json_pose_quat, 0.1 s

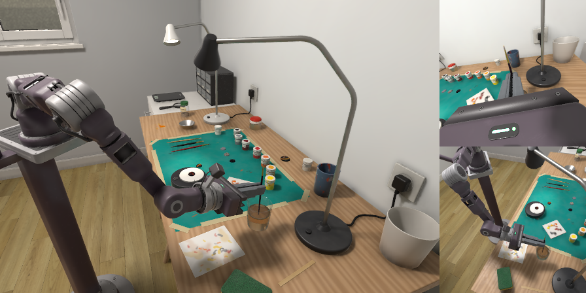R 694 191 135, 44 86 -27, 89 -46 0, 4. Camera 872 -339 554, -43 77 -47, 87 49 0
{"arm": {"position": [0.694, 0.191, 0.135], "rotation": [0.316, -0.681, -0.415, -0.514], "gripper": 0.004}}

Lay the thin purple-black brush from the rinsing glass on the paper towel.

{"arm": {"position": [0.695, 0.193, 0.178], "rotation": [0.304, -0.691, -0.444, -0.483], "gripper": 0.000}}
